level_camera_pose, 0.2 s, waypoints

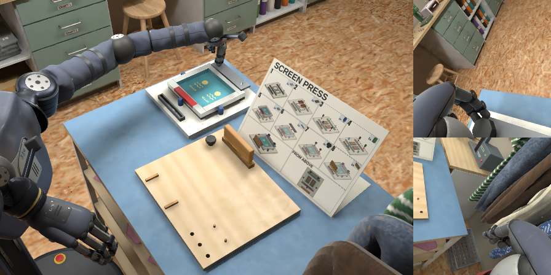R -235 735 424, 0 100 0, 99 0 -15, 96, tips 15 -12 123, 21 106 124, 4 106 125, -13 107 122, -28 104 102. L 54 988 1352, 0 100 0, -16 0 -99, 29, tips 16 -26 124, 24 -69 125, 6 -71 125, -10 -40 64, -21 -40 57. Base. Camera 1933, 0 72 69, 100 0 0
R441684356500600500599500485096t500500500i500500500m500500500r500500500l500500500 L513747588500600500484500401029t500500500i500500500m500500500r500500500l500500500 B500500500

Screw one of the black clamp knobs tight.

L513747588500600500441500420013t500485496i499505499m500508498r500500497l500500499
